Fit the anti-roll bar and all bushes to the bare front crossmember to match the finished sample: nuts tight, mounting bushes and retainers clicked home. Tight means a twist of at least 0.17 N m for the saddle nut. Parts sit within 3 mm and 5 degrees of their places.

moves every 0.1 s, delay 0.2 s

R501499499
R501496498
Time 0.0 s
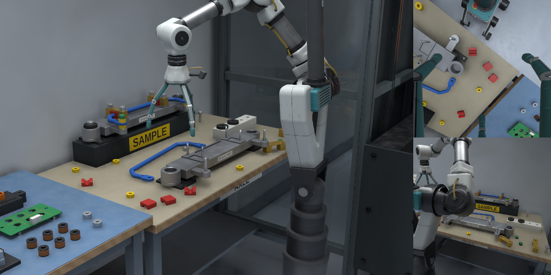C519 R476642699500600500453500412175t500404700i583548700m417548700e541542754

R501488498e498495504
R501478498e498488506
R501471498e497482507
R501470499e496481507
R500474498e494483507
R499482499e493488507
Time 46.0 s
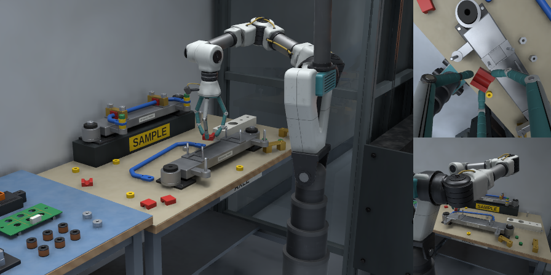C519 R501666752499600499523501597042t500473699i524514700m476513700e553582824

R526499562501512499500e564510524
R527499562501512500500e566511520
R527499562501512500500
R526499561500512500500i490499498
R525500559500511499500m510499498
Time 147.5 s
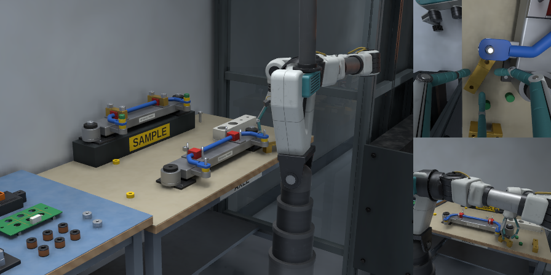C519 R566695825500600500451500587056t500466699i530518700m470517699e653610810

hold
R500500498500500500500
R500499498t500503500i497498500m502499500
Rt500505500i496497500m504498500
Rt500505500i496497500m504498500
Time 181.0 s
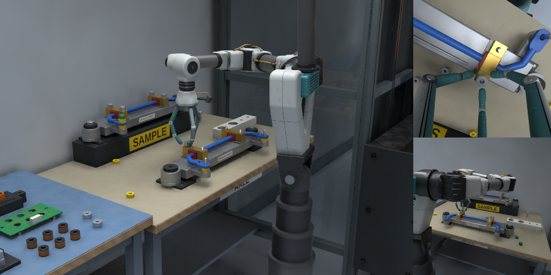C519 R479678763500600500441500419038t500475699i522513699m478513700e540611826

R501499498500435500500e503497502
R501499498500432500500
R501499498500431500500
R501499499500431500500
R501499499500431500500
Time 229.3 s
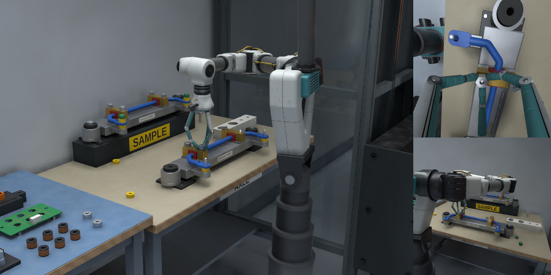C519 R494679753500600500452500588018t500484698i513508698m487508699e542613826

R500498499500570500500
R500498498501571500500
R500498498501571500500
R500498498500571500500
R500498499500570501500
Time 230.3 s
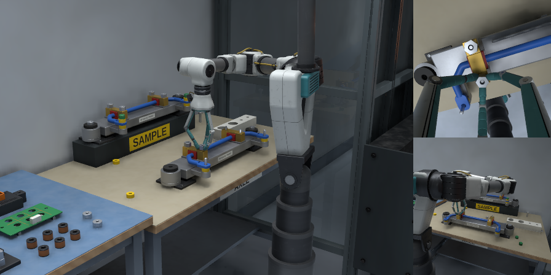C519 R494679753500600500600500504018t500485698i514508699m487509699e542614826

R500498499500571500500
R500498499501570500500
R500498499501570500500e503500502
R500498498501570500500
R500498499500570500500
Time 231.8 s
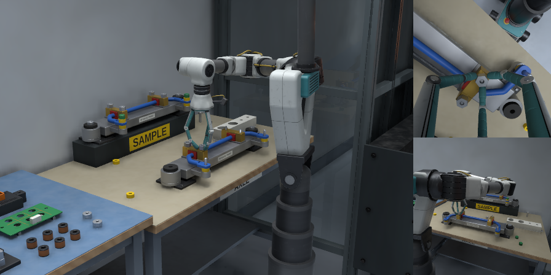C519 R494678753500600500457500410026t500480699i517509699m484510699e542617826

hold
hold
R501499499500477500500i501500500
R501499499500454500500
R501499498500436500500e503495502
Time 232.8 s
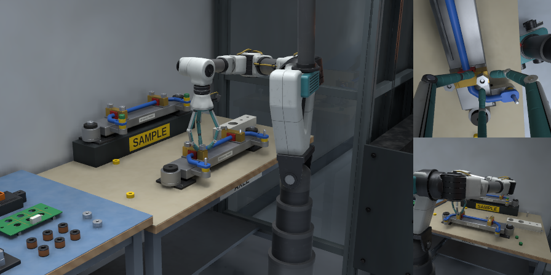C519 R494678753500600500535500406038t500475699i522513699m478513699e541615826

R501499498500429500500e503496502
R501499498500429500500
R500499499500429500500
R500498499500429500500
R500499499500429500500
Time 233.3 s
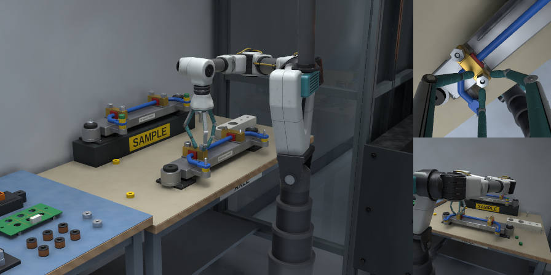C519 R494679753500600500598500482038t500475699i522513699m478513699e541614826

R501499498500429500500
R501499498500429500500e504496503
R501499498500429500500
R500499499500429500500
R500499499500429500500
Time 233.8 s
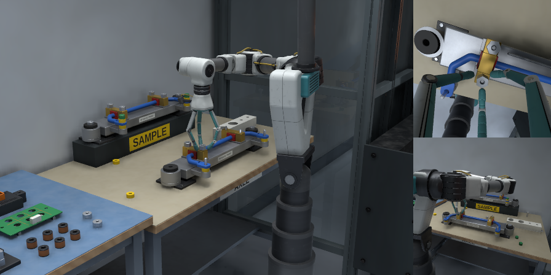C519 R494679753500600501566499575038t500475699i522513699m478513699e541614826

R500499499500429500500
R500499499500429500500
R501499499500429499500e504496503
R501498499500429499500
R500498499500429499500
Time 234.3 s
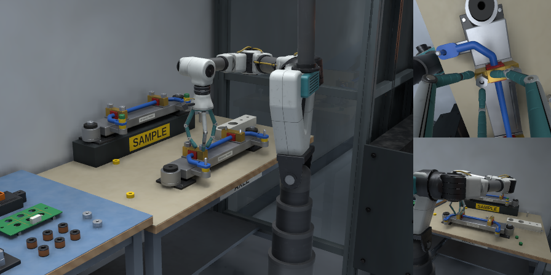C519 R493679753500600501470499595038t500475699i522513699m478513699e541613826

R500499498500429500500
R500499498500429500500
R501499498500433500500
R501499499500452500500
R501499499500474500500
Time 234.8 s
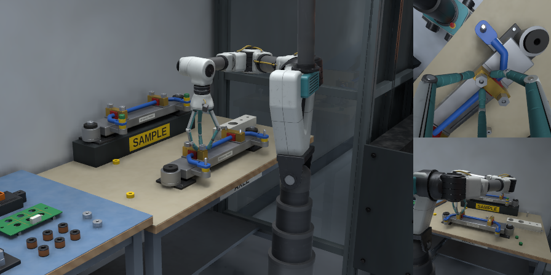C519 R493678753500600500403500524038t500475699i522513699m478513699e541612827

hold
Rt500502500i498499500m501499500
Rt500508500i493496500m506496500
Rt500501500i498499500m502499500
Rt500506499i492496498m508495498
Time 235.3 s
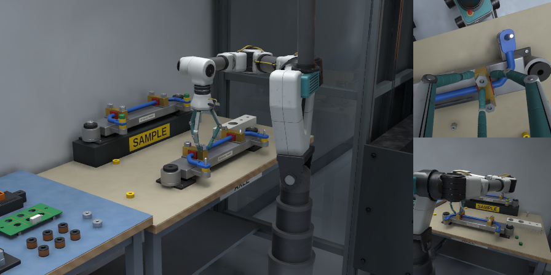C519 R494678753500600500402500481037t500475699i522512699m478513699e542612827

Rt500503500i498499500m502499500
Ri497498501m503498501
Rt500498501i499499502m502499502
Rt500503499i496497499m504498499
Rt500509497i489494495m511494495
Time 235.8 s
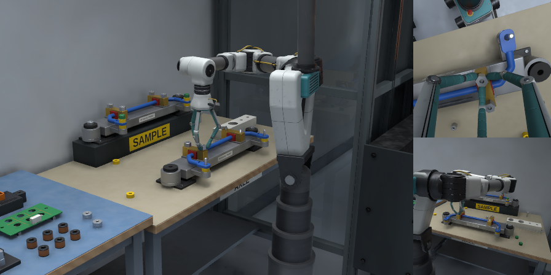C519 R494678753500600500402500482023t500482699i515509699m485509699e542612827

Rt500513495i485491493m515491493
R500499498500503500500m514492494
R500499498500522500500i486492494e503497501
R500499498500544500500t500510497
R500499498500562500500
R500499498500569500500
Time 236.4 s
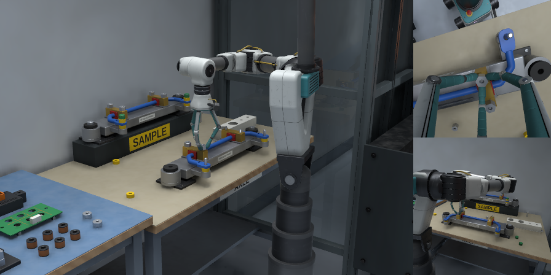C519 R494679753500600500401500487018t500484698i513507698m487508698e542612827

R500498498500571500500
R500498498500571500500
R500498498500571500500e503499502
R500498498500571500500
R500498498501571500500
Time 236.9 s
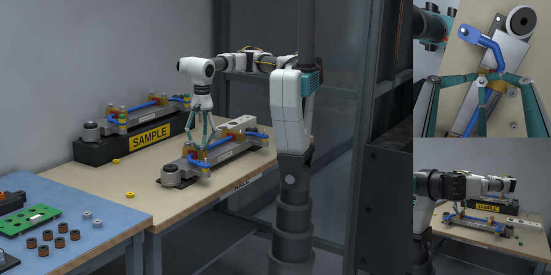C519 R494679753500600500432500573018t500484698i513507698m486508698e542613826

R500498498501571501500
R500498498501571501500
R500498498500571501500
R500498498500571500500
R500498498500571500500e504501502
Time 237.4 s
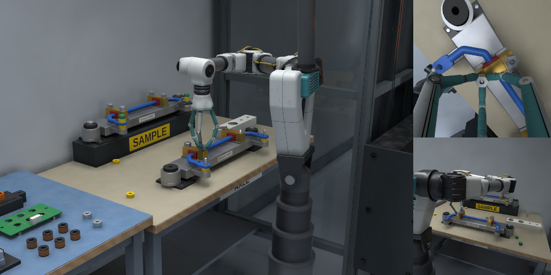C519 R494679753500600500527500596018t500484698i513508698m487508698e541613826

R500498498500571500500
R500498498501571501500
R500498499501572501500
R500498499500572500500
R500498499500571500500i485493494m513490494
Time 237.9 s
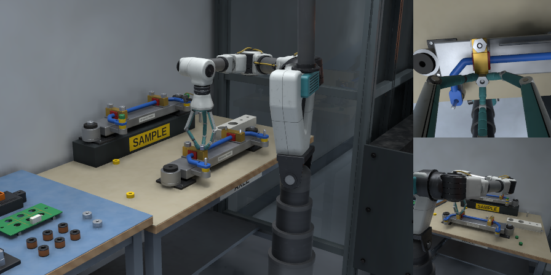C519 R494679753500600500596500527018t500484698i514508698m487509698e542614826

R500498499500571500500e504501502
R500498498501571500500
R500498498500571500500
R500498499500571500500
R500498499500571500500
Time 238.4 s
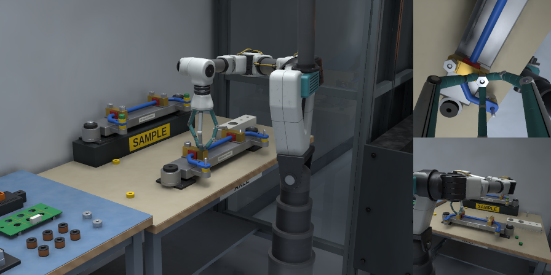C519 R494679753500600500572500431018t500484698i514508698m487508698e541615826

R500498499501571500500e503500502
R500498498501567500500t500507498i488495496m510493496
R500498498500548500500t500502499i496498499m503498499
R500498498500527500500t500499500i501500500m499500500
Rt500499500i501501500m499501500
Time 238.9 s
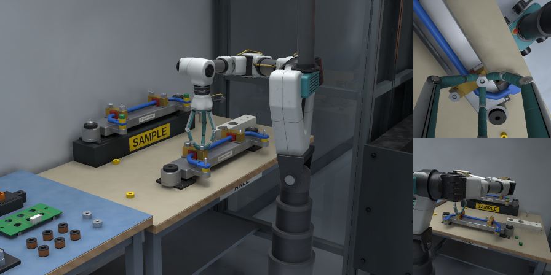C519 R494679753500600500479500402019t500484698i514508698m487508698e541616826

Rt500499500i501502500m498501500
Rt500498500i501502500m498501500
Rt500495500i504503500m495503500
R501499499t500494500i505503500m494503500
Rt500496501m495502501
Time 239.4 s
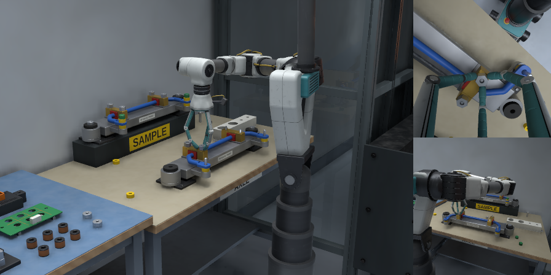C519 R493678753500600500457500410025t500481698i516510699m485510698e541616826

Rt500498501m497501501
Rt500499501i501501501
Rm499500500
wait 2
R500499499500477500500
R500499499500454500500
R500499499500436500500
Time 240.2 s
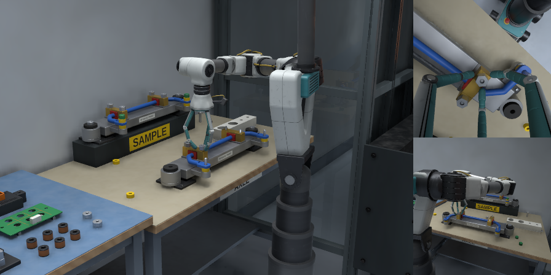C519 R494679753500600500457500410037t500475700i522513700m478512699e541616826

R501499498500431500500
R501499498500429500500e504495503
R501499498500429500500
R500499499500429500500
R501499499500429500500
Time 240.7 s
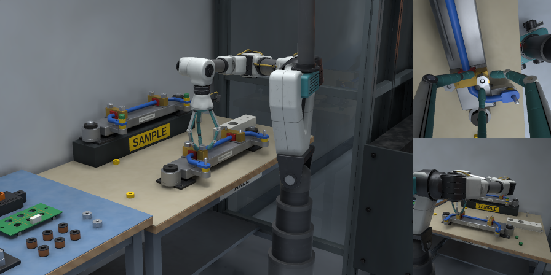C519 R494679753500600500536500407038t500475700i522513700m478512699e541616826

R500498499500429500500
R501498499500429500500
R500498498500429500500
R500499498500429500500e504496503
R500499498500429500500
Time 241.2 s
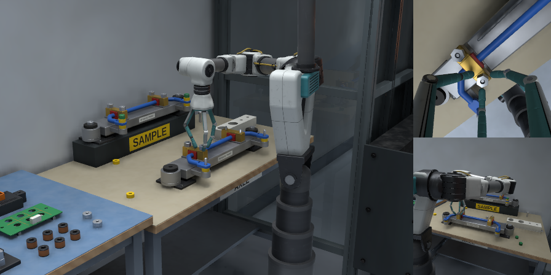C519 R494678753500600500598500482038t500475700i522513700m478512699e541615826

R501499499500429500500
R501500499500429500500
R501499499500429500500
R500499499500429500500
R501499498500429500500e504497502
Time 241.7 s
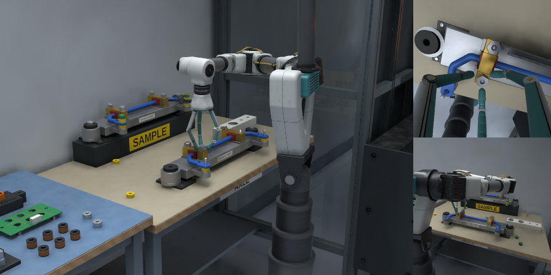C519 R494678753500600500566500575038t500475700i522513700m478512699e541613826

R500499498500429500500
R501499499500429500500
R500499499500429500500
R500499499500429499500
R500499499500429499500e503497502
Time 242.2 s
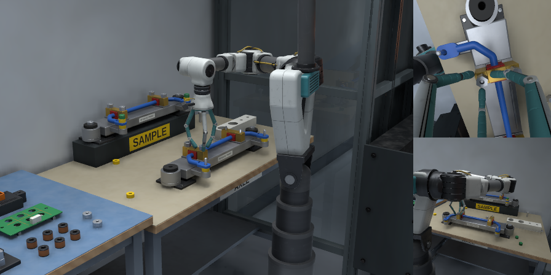C519 R493678753500600500470500595038t500475700i522513700m478512699e542613826

R501499498500429500500
R501499499500429500500
R501499498500433500500
R500499499500452500500
R500499498500474500500
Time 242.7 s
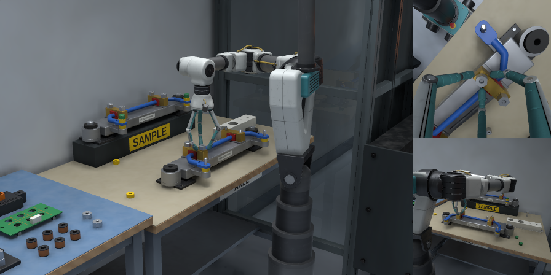C519 R494678753500600500403500524038t500475700i522513700m478512699e542612827

hold
Rt500503500i497498500m502499500
Rt500505500i495497500m507496500
Rt500505500i495497500m508495500
Rt500505500i495497500m504498500
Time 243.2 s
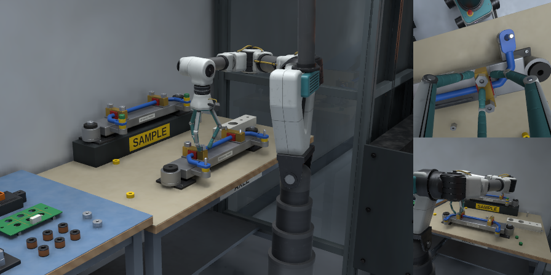C519 R494678753500600500402500481037t500475700i521513700m478512699e542612827

Rt500505500i496497500m503498500
Rt500504499i495496498m504498499
Rt500509497i489493496m511494496
Rt500512496i485491494m515491494
R500499499500503500500
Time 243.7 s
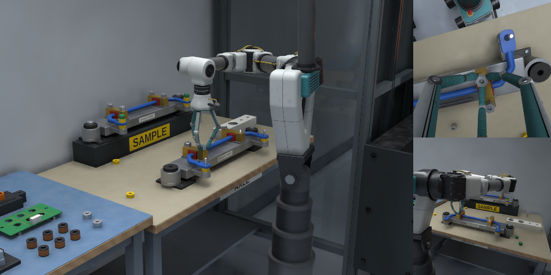C519 R494679753500600500402500481020t500483699i514508699m486508699e542612827

R500498499500522500500t500511496
R500498499500545500500m515491494e503499502
R500498499500562500500t500512496i485492494
R500498498501569500500
R500498498501571500500i484492494m515490494
R500498498500571500500
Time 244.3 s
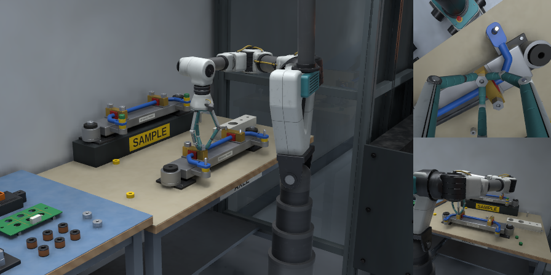C519 R493679753500600500402500521018t500483699i513507699m487508699e542612827

R501498498500571501500e504502501
R501498498500571501500
R500498498500571500500
R500498498500571500500e503500501
R500498498500571500500
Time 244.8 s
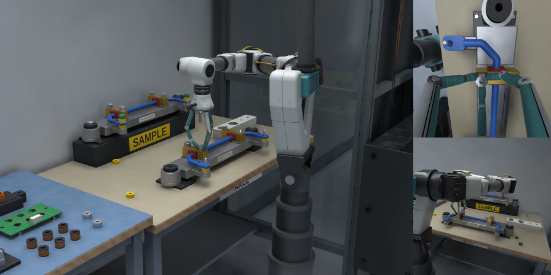C519 R494679753500600500467500594018t500484699i513508699m487508699e542613827

R500498498501571500500
R500498498500571500500
R500498498500571500500
R500498498500571501500m516489493
R500498498501571501500e503500502
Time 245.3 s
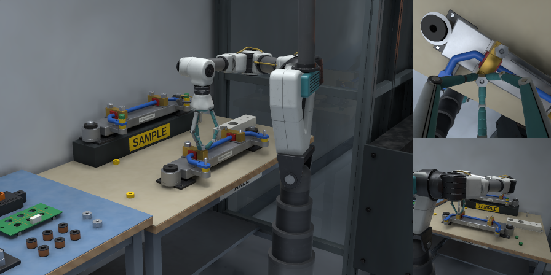C519 R494679753500600500563500577018t500484699i513508699m487508699e541613826

R500498498501571500500
R499498498500571500500
R499498498500572500500
R500498498500572501500
R500498499500571500500i483491493m515488493e504501501
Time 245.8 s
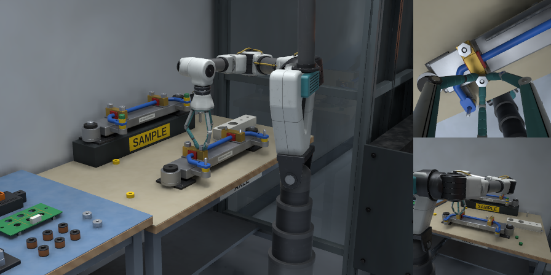C519 R494679753500600500599500486018t500484699i513508699m487508699e541614826

R500498499500571500500
R499498499500571500500
R500498499501571500500
R500498499501571500500
R500498499501568500500t500508497i487494495m511491495e503501502
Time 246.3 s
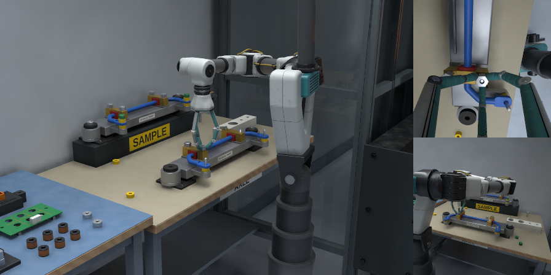C519 R494679753500600500539500408018t500484699i513508699m487508699e542616826

R500498499500549501500t500503499i496498498m504497498
Rt500499500i501500500m500501500
R500498499500509500500t500499500i501501500m499501500
Rt500498500i501501500m498501500
Rt500498500i501501500m497501500
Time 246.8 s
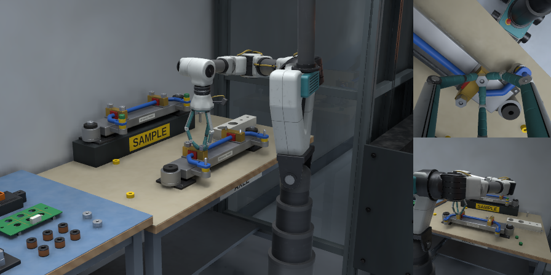C519 R494679753500600500459500409020t500483699i515508699m487509699e542616826

Rt500495500i505504500m494502500
Rt500494500i506504500m494503500
hold
Rt500498501i502501500m497501501
Rt500499501
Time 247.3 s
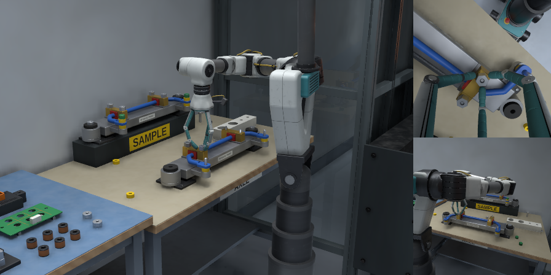C519 R493679753500600500457500410032t500477699i520512700m481511699e541616826

hold
hold
R501499498500477500500
R501499498500454500500
R501498498500436500500
R500498499500431500500
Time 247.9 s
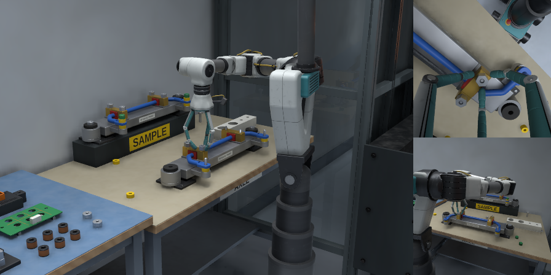C519 R494679753500600500468500405038t500475700i522513700m478512700e541616826

R500499499500430500500
R500499499500429500500e504495503
R501499499500429500500
R501499499500429500500
R501499498500429500500
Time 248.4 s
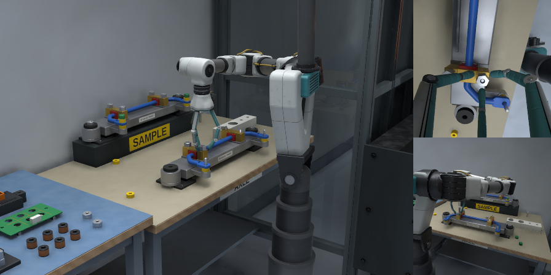C519 R493679753500600500562500422038t500475700i522513700m478512700e542616826

R500499498500429500500
R500499498500429500500
R500499499500429500500e504495503
R501499499500429500500
R501498499500429500500
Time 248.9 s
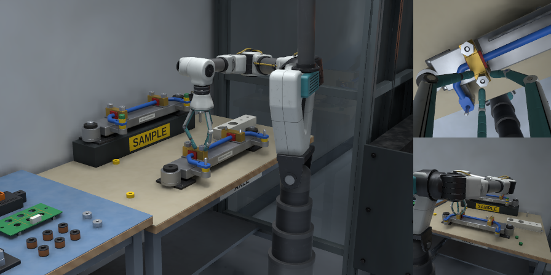C519 R493679753500600500599500513038t500475700i522513700m478512700e541615826

R501499498500429500500
R500499499500429500500
R500499499500429500500
R500499499500429500500
R500499499500429500500e504496502
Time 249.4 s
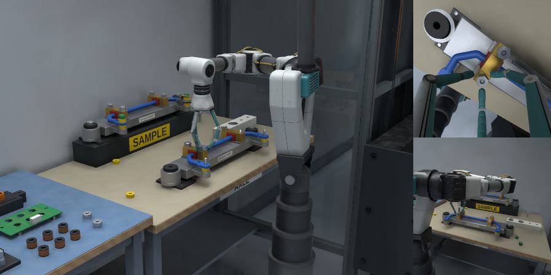C519 R494679753500600500540500591038t500475700i522513700m478512700e541613826

R500499498500429500500
R501499498500429500500
R501499498500429500500
R501499499500429499500
R500499499500429499500
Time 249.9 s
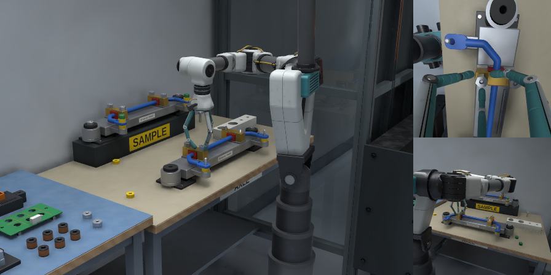C519 R493678753500600500443499582038t500475700i522513700m478512700e541612826

R500499499500429499500e503497502
R500499499500433500500
R501499499500452500500
R501499498500474500500
hold
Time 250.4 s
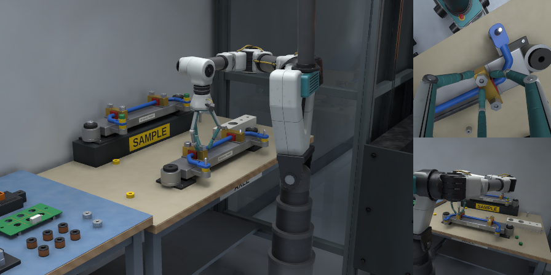C519 R493679753500600500400500496038t500475700i522513700m478512700e541611827

Rt500504500i497499500m503498500
Rt500506500i495497500m505497500
Rt500506500m505497500
Rt500506500i496497500m505497500
Ri496497500m504498500
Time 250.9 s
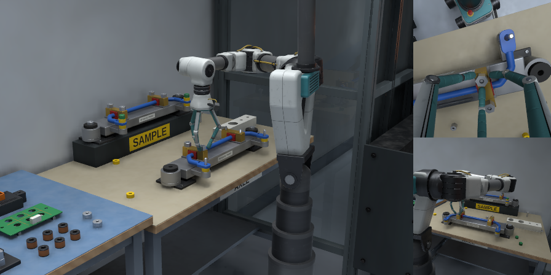C519 R494679753500600500402500481029t500479700i519511700m481510700e541611827

Rt500510497i489493496m512494496
R500499499500504500500t500519492i477487490m523487489
R500499499500523500500t500517493i481490492m520489491
R500498499500545501500t500514495i483491493m517489493
R500498498500562501500t500519493i476487490m523485490
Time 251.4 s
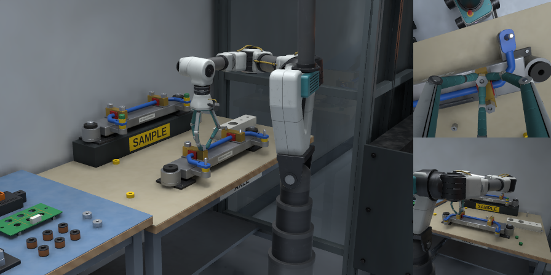C519 R494679753500600500401500484018t500484699i513507698m487508699e541611827

R500498498501569500500t500525490i470484485m529482485e502500502
R500498498500571500500t500526489i468483484m531481484
R500498498500572500500
R500498499500572501500m531480483
R500498499500572500500t500526489i468481483m533479482
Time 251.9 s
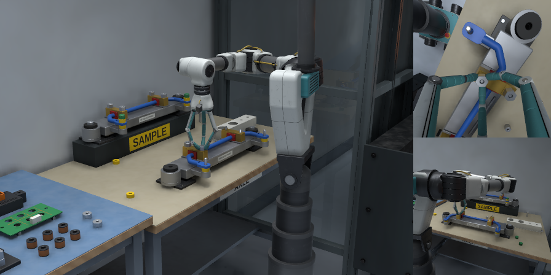C519 R494679753500600500425500566017t500485698i513507698m487508699e541612827

R500498499500572500500t500527489i467481483e503501500
R500497498500572500500m534478482
R500497498501571500500i466481482m534478481
R500497498501571500500
R500497498500571500500
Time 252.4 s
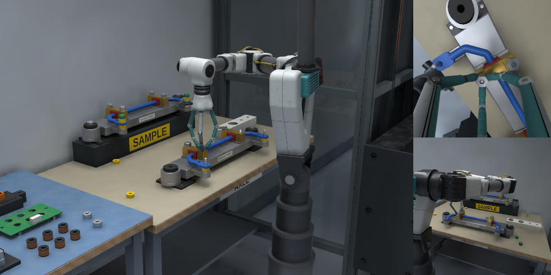C519 R494679753500600500519500598017t500485698i513507698m487508699e542613827

R500497498500572501500e504500502
R500497499500572501500
R500497498500572500500
R500497498500572500500
R500497498500572500500
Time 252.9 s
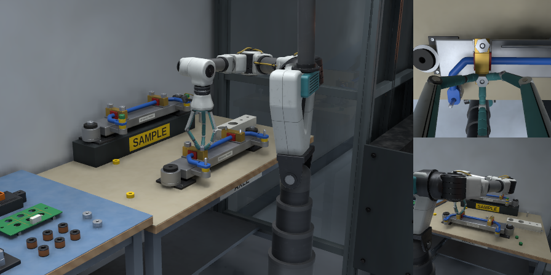C519 R494679753500600500594500534017t500486698i513508698m487508699e542614826

R500497498501571500500t500526490m533477482e502501501
R500497498501571500500
R500497498501571500500
R500497498500572501500
R500497499500572501500t500526490i466482483m531478483e504502501
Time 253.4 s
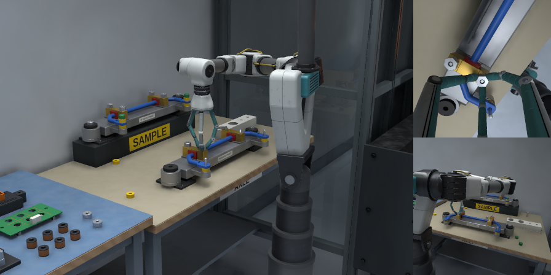C519 R494679753500600500577500437017t500485698i513507698m488508699e541615826

R500497499500568501500
R500497499500549500500t500522492i469487486m525479486
Rt500523491i466488484m525476485
Rt500524491i463490484m522474485
Rt500523491i463491484m520473486
